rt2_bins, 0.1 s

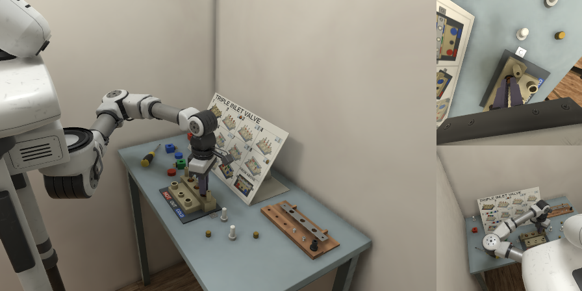R 591 -35 62, 0 0 -100, -77 -64 0, 7. Base. Camera 208 -750 646, 46 75 -47, 86 -51 1

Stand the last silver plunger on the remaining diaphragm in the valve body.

0 128 128 128 128 128 128 217 128 128 128
